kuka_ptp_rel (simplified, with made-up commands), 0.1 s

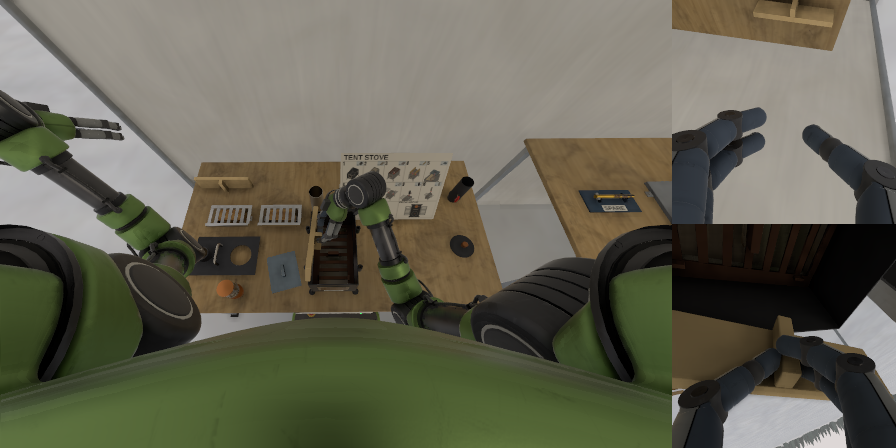R joints -26 -1 125 24 -95 -153, 347 47 263, -45 40 -80, -87 -39 30, 1, tips 0 -10 144, 12 3 144, -12 14 147. L joints 46 34 119 0 -104 -121, 529 574 499, 65 -13 -75, 5 99 -13, 30, tips 0 24 145, 12 -23 147, -12 -23 147. Torso joints 585. Base. Head 0 66. Camera 93 2 918, 41 0 -91, 0 -100 0

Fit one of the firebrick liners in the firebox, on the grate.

R: PTP_REL {A1 0.01, A2 0.06, A3 0.08, A4 0.01, A5 -0.13, A6 0.05}
R: GRIP(0.0)
L: PTP_REL {A1 0.00, A2 0.06, A3 0.01, A4 0.00, A5 -0.07, A6 0.00}
L: GRIP(30.2)
